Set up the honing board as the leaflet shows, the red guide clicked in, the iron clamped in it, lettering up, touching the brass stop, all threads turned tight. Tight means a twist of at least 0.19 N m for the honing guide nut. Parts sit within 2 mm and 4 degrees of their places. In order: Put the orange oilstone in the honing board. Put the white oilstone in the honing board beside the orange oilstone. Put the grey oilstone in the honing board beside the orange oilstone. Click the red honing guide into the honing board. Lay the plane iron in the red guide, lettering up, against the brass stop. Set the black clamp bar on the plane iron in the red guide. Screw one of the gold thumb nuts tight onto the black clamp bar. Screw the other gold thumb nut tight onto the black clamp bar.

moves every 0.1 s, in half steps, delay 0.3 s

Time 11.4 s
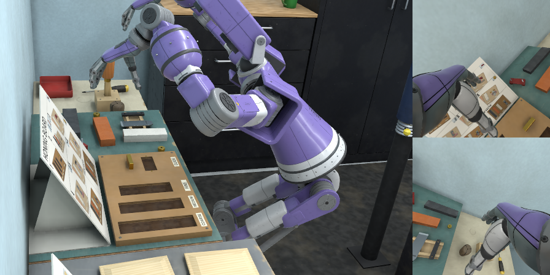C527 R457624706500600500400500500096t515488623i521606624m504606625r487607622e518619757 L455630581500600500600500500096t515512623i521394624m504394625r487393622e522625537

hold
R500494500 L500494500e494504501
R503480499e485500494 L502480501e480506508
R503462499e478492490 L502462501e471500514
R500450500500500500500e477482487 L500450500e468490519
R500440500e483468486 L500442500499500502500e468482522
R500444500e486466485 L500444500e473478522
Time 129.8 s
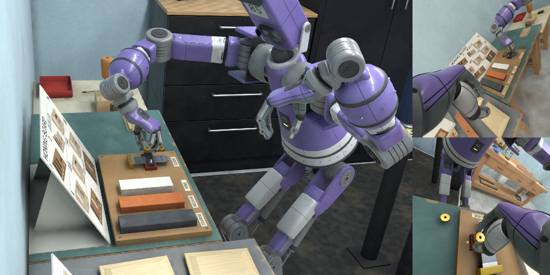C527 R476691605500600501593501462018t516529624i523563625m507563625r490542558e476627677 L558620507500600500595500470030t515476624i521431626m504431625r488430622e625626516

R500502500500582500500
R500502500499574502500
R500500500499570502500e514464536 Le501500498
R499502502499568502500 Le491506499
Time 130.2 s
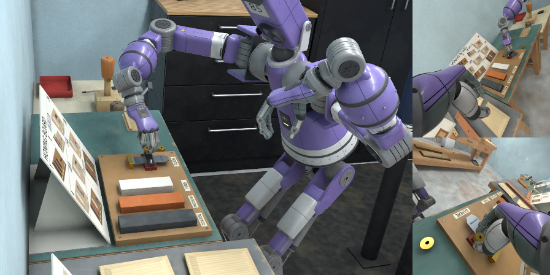C527 R476691605500600501550501414018t516529624i523563625m507563625r490543558e479623692 L558620507500600500595500470030t515476624i521431626m504431625r488430622e625626516

R499502502500566500500e509474518
R500502500500562500500e505498513
R500502500500560500500
R500502500500558500500
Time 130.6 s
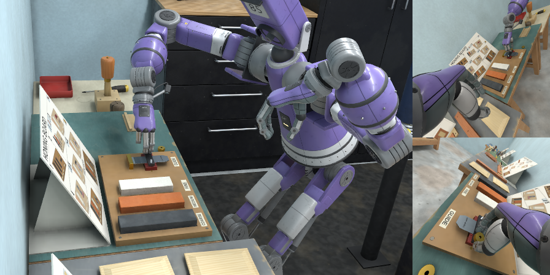C527 R476691605500600501505501400018t516530624i523563625m507563625r490543558e481616698 L558620507500600500595500470030t515476624i521431626m504431625r488430622e624626516

R500500500500560500500
R499500502500560500500
R499502502500560500500
R498502499500566500500
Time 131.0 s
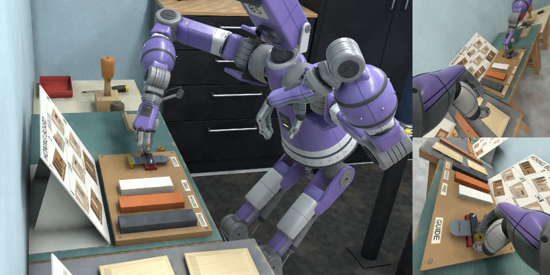C527 R476691605500600501464501407018t516529624i523563625m507563625r490543558e481618699 L558620507500600500595500470030t515476624i521431626m504431625r488430622e624627516

R500502500500574500500t499506499r500500499
R500502500500586500500e484504431
R500502500502600501500
R498500499502608501500e486504393
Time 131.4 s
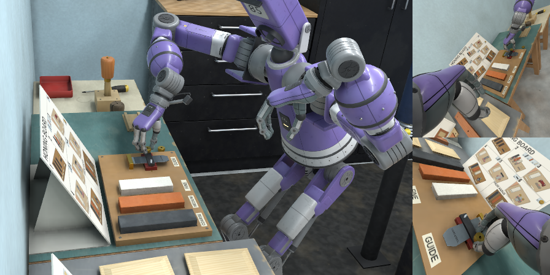C527 R476691605501600500427501432018t516529624i523563625m507563625r490543558e479621694 L558620507500600500595500470030t515476624i521431626m504431625r488430622e624627516

R500502500502610501500e494498389
R499502502502614501500
R500502500502614501500e508498396
R500502500503614499500e516474402
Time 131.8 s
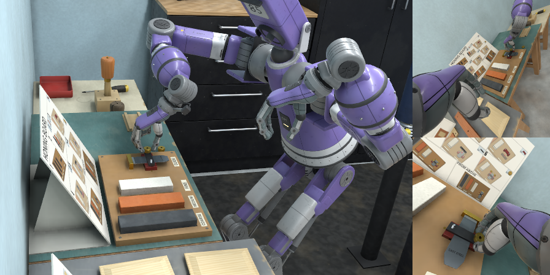C527 R476691605501600500401501488019t515529625i523562625m507563625r490543557e477621680 L558620507500600500595500470030t515476624i521431626m504431625r488430622e624627516

R500500500502610501500t501507498m499498499e520460414
R500500500502584501500e521466441
R499500502500550500500
R499500502500534500500e506494485
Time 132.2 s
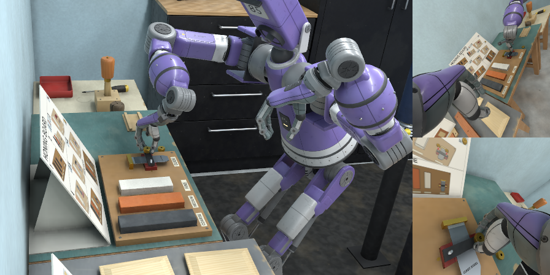C527 R476691605500600500429500570018t514529625i523562625m506563625r490543557e479617655 L558620507500600500595500470030t515476624i521431626m504431625r488430622e624626516

R500500500500530500500e507492483
R500500500500532500500e509486480
R503502499501530498500e511482481
R503502499501528498500e533436459
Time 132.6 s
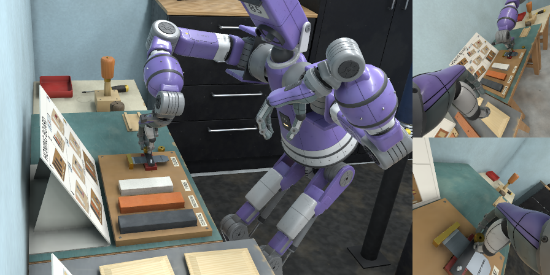C527 R476691605500600500454500589019t514529624i523562625m506563625r490543557e481615650 L558620507500600500595500470030t515476624i521431626m504431625r488430622e624626516

R499500502500520500500e535432459
hold
hold
R499500502500500500500
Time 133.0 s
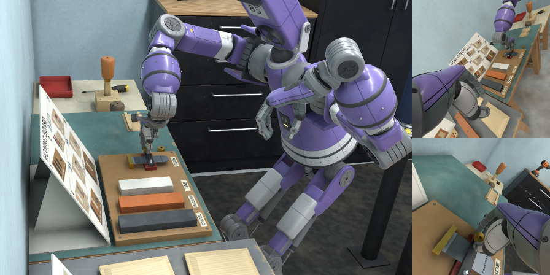C527 R476691605500600500472500596018t515529624i523563625m506563625r490543557e486605643 L558620507500600500595500470030t515476624i521431626m504431625r488430622e624626516

hold
Rt502506499m500499500
R500498500t501502500i500499500
Rt500499500i500501500m500501500e495506507
R500498500t500499500i500501500
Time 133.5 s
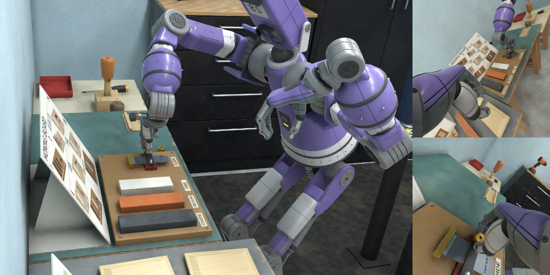C527 R476691605500600500473500596018t515529624i523562625m506563625r490543557e487605643 L558620507500600500595500470030t515476624i521431626m504431625r488430622e624626516

R499498502500496500500t500498500i500502500m500502500e493508510
R500498500500460500500t500498500i500503500m500503500
R500500500500416500500t500495500i500506500m500506500r500500501
R500500500500390500500r500498505e487486547
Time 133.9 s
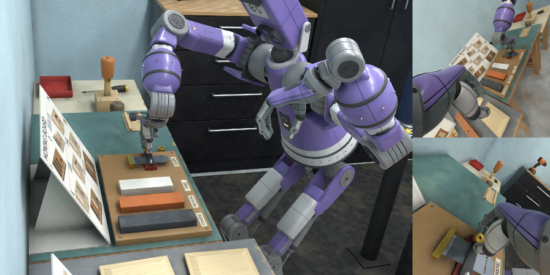C527 R476691605500600500472500596022t514527625i523564625m506564625r490543557e486606644 L558620507500600500595500470030t515476624i521431626m504431625r488430622e624626516

R500500500500388500500t500498500i500504500m500504500r500499505e475504572
R500500500498388499500r500499505e471518589
R500500500498386499500r500499504e475520597
R500500500498386499500m501500500r500499503e480520610
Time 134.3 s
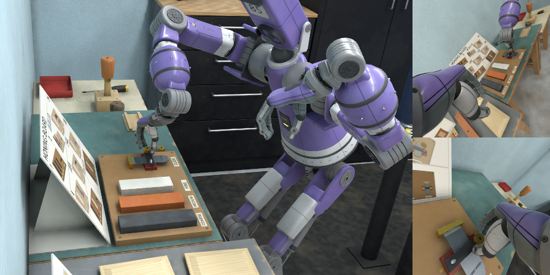C527 R476691606500600501424500565032t514522625i523569625m506570625r490541560e485603649 L558620507500600500595500470030t515476624i521431626m504431625r488430622e624626516

R500500500498384499500r500500502e488524620
R502502501498388499500t501500500e496536623
R500500500498388499500r500500501
R499500502498398499500e511536604
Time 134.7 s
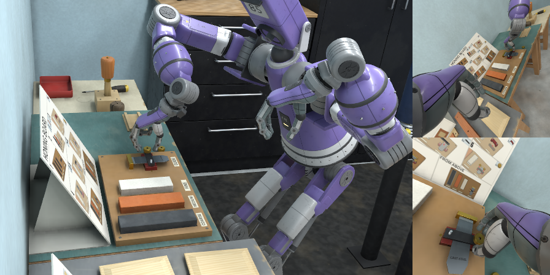C527 R476691605501600501402501480033t514523625i523571625m506571625r490540565e479608674 L558620507500600500595500470030t515476624i521431626m504431625r488430622e624627516

R497498501497408501500
R497502501498424499500e510524553
R497500501498434499500e508516534
R497502501499436497500e505514525
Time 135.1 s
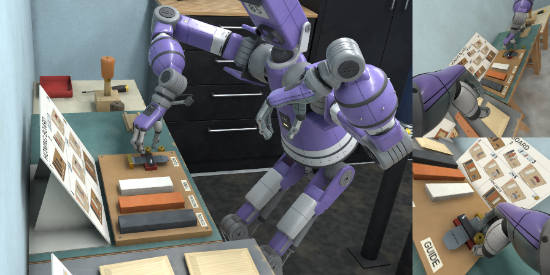C527 R476691605500600501440501420033t515522625i523571625m507571625r490540566e481614695 L558620507500600500595500470030t515476624i521431626m504431625r488430622e624627516

R497500501498438499500
R497500501500438500500
R497500501500434500500
R498500499500428500500
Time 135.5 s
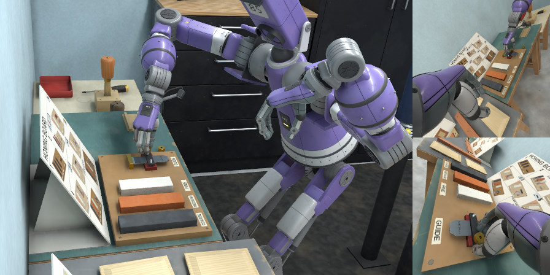C527 R476691606500600501477501403033t515522625i523571625m507571625r490540566e482617699 L558620507500600500595500470030t515476624i521431626m504431625r488430622e624626516

R501500498498420499500
R503500499498410499500
R501500498500400500500e483530437
R500500500500390500500
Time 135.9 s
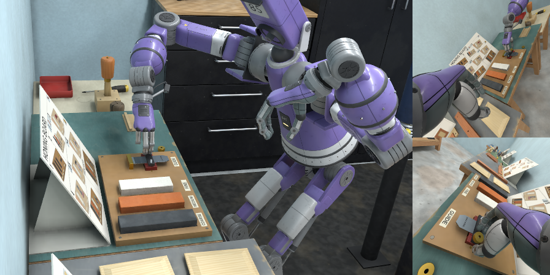C527 R476691606500600501531501405033t515522625i523571625m507571625r490540566e480622696 L558620507500600500595500470030t515476624i521431626m504431625r488430622e625626516

R501500498500388500500e484518399
R500500500500384500500
R500500500502384501500e498504387
R500500500502384501500e505494390
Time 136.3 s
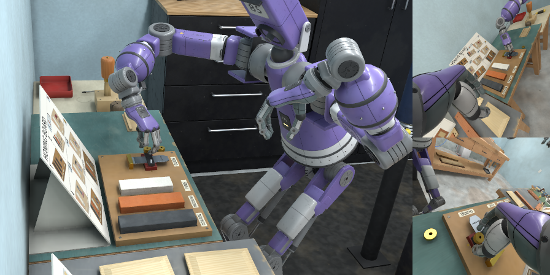C527 R476691606500600500587500450033t515522625i523571625m507571625r490540566e477628682 L558620507500600500595500470030t515476624i521431626m504431625r488430622e624627516

R500502500502384501500e512484397
R498502499503386502500
R497498501502386504500
R499500502502386504500e513486449
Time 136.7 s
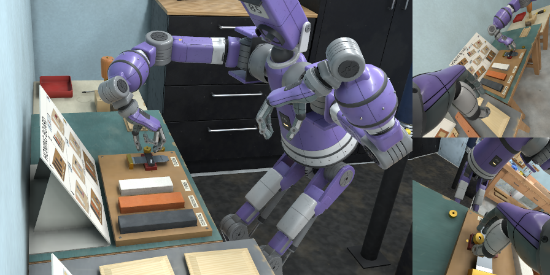C527 R476691605501600499598499520033t515522625i523571625m507571625r490540566e477628666 L558620507500600500595500470030t515476624i521431626m504431625r488430622e624626516

R497500501501388503500
R498500499501426503500
R498498499501468503500
hold
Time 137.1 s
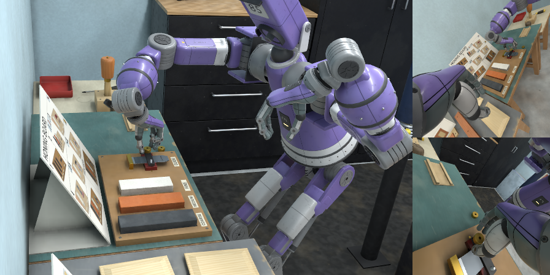C527 R476691606501600500546500589033t515522625i523571625m507571625r490540566e480625650 L558620507500600500595500470030t515476624i521431626m504431625r488430622e624627516

hold
Rt500503500i500498500m500498500
Rt500509500i500492500m500492500
Rt500502500i500499500m500499500
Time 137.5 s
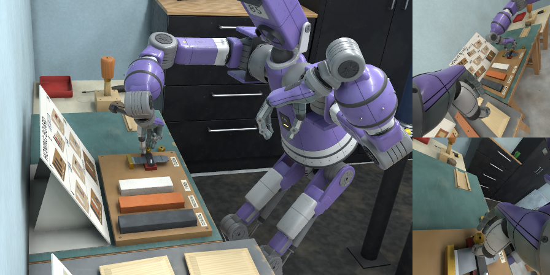C527 R476691605500600500533500595033t515523625i523571625m507571625r490540566e480625649 L558620507500600500595500470030t515476624i521431626m504431625r488430622e624627516

Rt500507498i500497499m499497499r500500498
Rt500508498i500497499m499497499r500500497
Ri500496499m500496499r500500497
Rr500500497
Rr500500497
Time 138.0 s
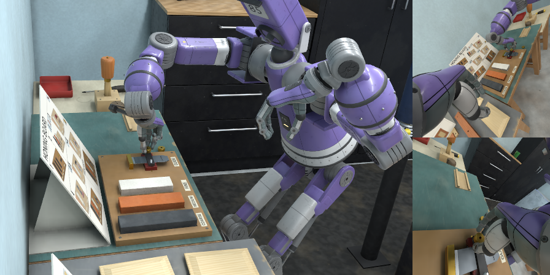C527 R476691605500600500533500594022t515529624i523566625m506566625r490540565e481625649 L558620507500600500595500470030t515476624i521431626m504431625r488430622e624627516

R501502503500502500500r500500497
R501502503500514500500r500500497e499498497
R500502500500532500500r500501498
R500502500500564500500
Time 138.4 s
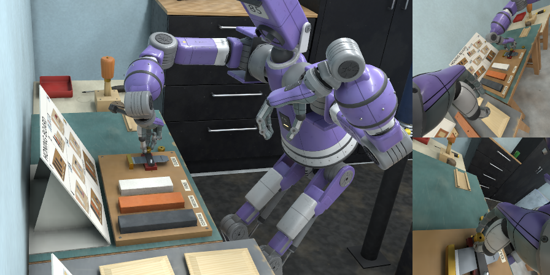C527 R476691605500600500533500594020t515529624i524564625m506564625r490540561e480625649 L558620507500600500595500470030t515476624i521431626m504431625r488430622e624627516

R501504503500592500500t501507498r500501499e490518529
R499502502500608500500t502506499m500498500r500501499
R499502502500612500500t503506499e485506560
R501500503500614500500
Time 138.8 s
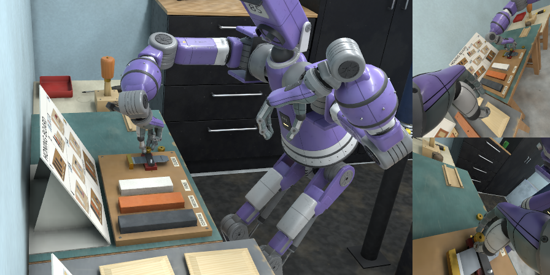C527 R476691605500600500561500579019t514530624i524564624m506564624r490541558e480626652 L558620506500600500595500470030t515476624i521431626m504431625r488430622e624626516

R501500503500614500500t503506499i499498500e489496594
R501500503498614499500m500497499
R499500502498614499500t504507498
R500500500498610499500e505490603
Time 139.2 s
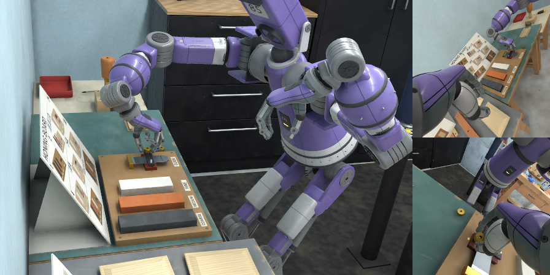C527 R476691605499600501599501514019t514530624i524564624m506564625r490542558e477627666 L558620507500600500595500470030t515476624i521431626m504431625r488430622e624626516

R502500501498602499500
R502500501498592499500t502506499
R502500501497582501500e515476563
R502500501499576502500
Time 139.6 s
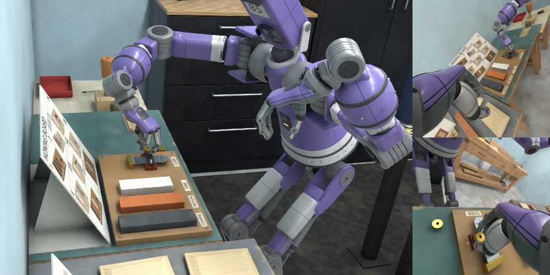C527 R476691605500600501580501440018t515531624i523564625m507564625r490542558e477625686 L558620507500600500595500470030t515476624i521431626m504431625r488430622e624627516

R500500500499572502500
R500500500498570499500
R500500500498566499500e510476521
R503500499500562500500e506494516
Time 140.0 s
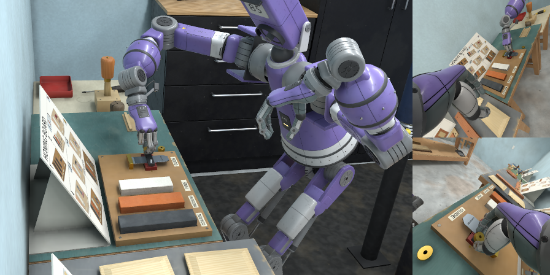C527 R476691606500600501535501406018t515531624i523564625m507564625r490542558e480620696 L558620507500600500595500470030t515476624i521431626m504431625r488430622e624626516

R503500499500560500500
R501500498500560500500
R501500498500560500500
R501500498499560502500
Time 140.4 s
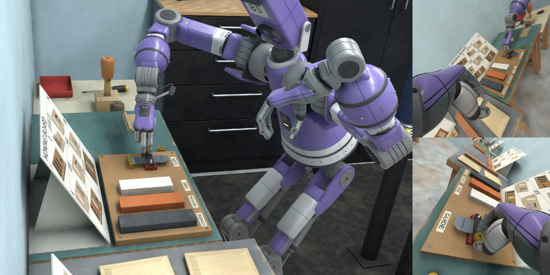C527 R476691606500600501490501400018t515531624i523564625m507564625r490542558e482617700 L558620507500600500595500470030t515476624i521431626m504431625r488430622e624626516

R498500499499560502500
R498500499500566500500
R498500499502572501500e485504451
R499500497502586501500
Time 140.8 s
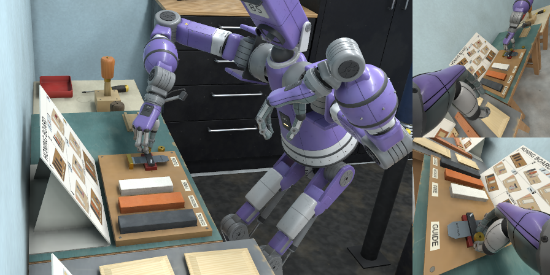C527 R476691606500600500451500413018t515530624i523564625m507564625r490542558e481620698 L558620507500600500595500470030t515476624i521431626m504431625r488430622e624626516

R498500499502598501500e482498410
R498500499502608501500
R498500499502614501500e493498383
R498500499502614501500
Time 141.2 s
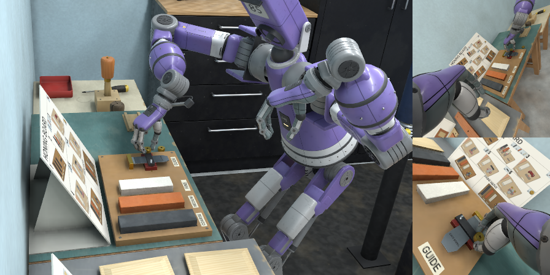C527 R476691606500600500413500450019t516530624i523564625m507563625r490542558e478621686 L558620507500600500595500470030t515476624i521431626m504431625r488430622e624627516

R498500499503616499500e508500394
R500502500503616499500i501499500m499499500e515476401
R500500500504612501500e521460410
R500498500504584501500i500499500e519468438
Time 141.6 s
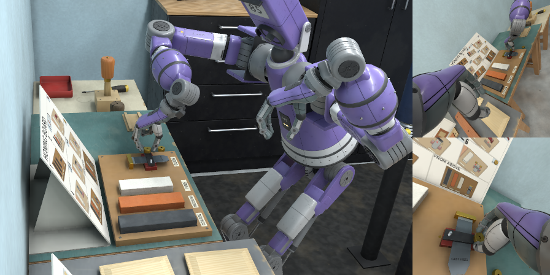C527 R476691605500600499403500525019t515529624i523563625m507563625r490542558e477622665 L558620507500600500595500470030t515476624i521431626m504431625r488430622e624626516

R497500501503556499500t503508498e514478461 Le507494500
R499500502501536498500m500499499e510480478
R499500502500532500500t503507498
R499500502501530498500e506496485
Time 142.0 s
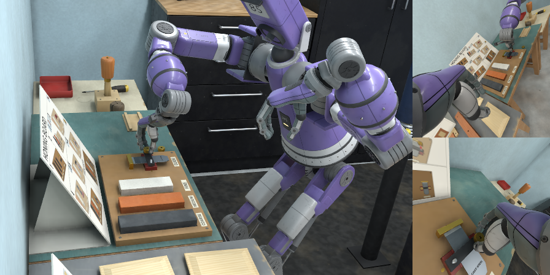C527 R476691605500600500440500580019t515530624i524564625m506563625r490542558e481615652 L558620506500600500595500470030t515476624i521431626m504431625r488430622e625626516

R499500502501530498500
R503502499502530497500e525454464
R499500502501524498500t503508498e539424454
R496498502500514500500t502507499
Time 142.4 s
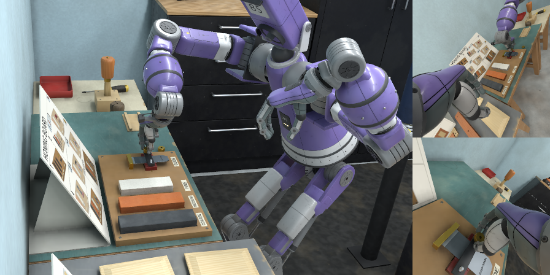C527 R476691605500600500460500591019t515530624i524564625m506563624r490542558e482614649 L558620507500600500595500470030t515476624i521431626m504431625r488430622e625626516

hold
hold
Re503496495
Rt503508498
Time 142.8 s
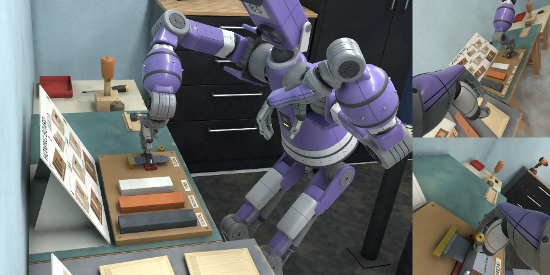C527 R476691605500600500472500596019t515530624i524564625m506563625r490542558e487605643 L558620506500600500595500470030t515476624i521431626m504431625r488430622e625626516

hold
hold
R499498502t502504499
Rt500500501i500501500m500499500e495508504
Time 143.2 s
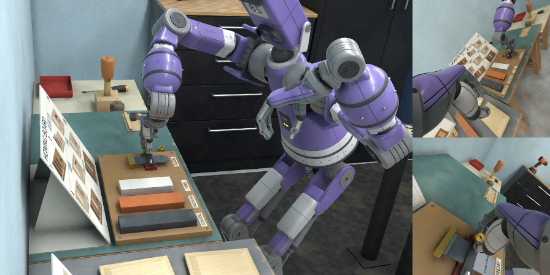C527 R476691605500600500472500596019t515530624i523563625m506563624r490542558e487604643 L558620506500600500595500470030t515476624i521431626m504431625r488430622e625626516

Rt500499500m500501500e490514510
R500498500501494498500t500499500i500502500m500502500
R500498500500456500500t500499499i500503500m500503500
R502498501500414500500t501498499i500503500m500504500
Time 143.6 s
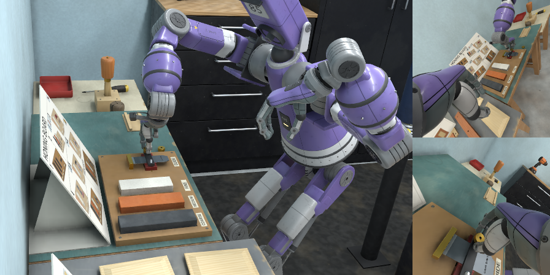C527 R476691605500600500472500596021t514528625i523564625m506563625r490542558e486605644 L558620507500600500595500470030t515476624i521431626m504431625r488430622e625626516

R503500502501390498500t501495499i500505500m500505500r500499503e483494554
R502500501501384498500r500499505e471516575
R500502500500386500500t500498500r500499506e468526589
R498498499497386501500r500499505
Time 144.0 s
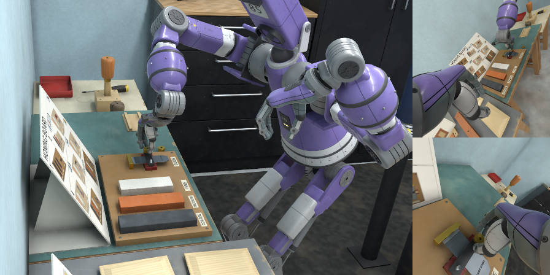C527 R476691606500600500438500578026t515525624i523567625m506567625r490542558e486603646 L558620506500600500595500470030t515476624i521431626m504431625r488430622e625626516

R501500498498386499500e481520608
R500500500498386499500r500500502e488528620
R499502502498386499500e496538626
R499502502498390499500e504540624
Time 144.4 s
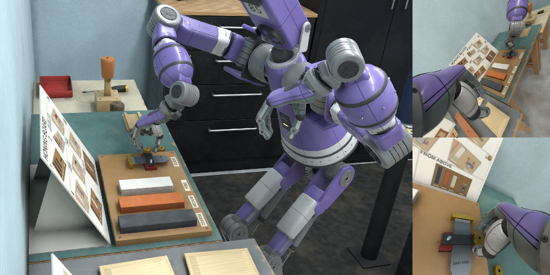C527 R476690605500600501400500498033t515522624i523570625m506570625r490540565e480607669 L558620507500600500595500470030t515476624i521431626m504431625r488430622e625626516

R499500502498400499500
R499500502498412499500e513524572
R497500501498424499500
R497500501498432499500e508516534
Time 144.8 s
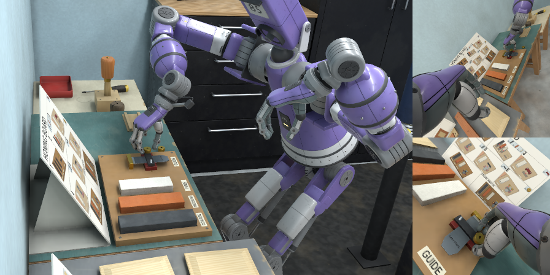C527 R476691606500600501429501429033t515523624i523570625m506570625r490540566e480614691 L558620507500600500595500470030t515476624i521431626m504431625r488430622e625626516

R497500501498436499500
R498500499499438497500e501506506
R498500499498438499500
R498500499500434500500
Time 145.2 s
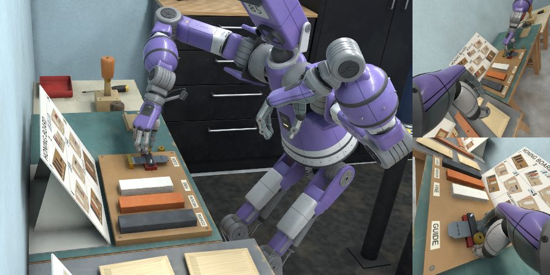C527 R476691606500600501473501404033t515523624i523570625m506570625r490540566e482616699 L558620507500600500595500470030t515476624i521431626m504431625r488430622e625626516

R497500501500428500500
R500500500500422500500
R501500498498414499500
R501500498498404499500e483530440
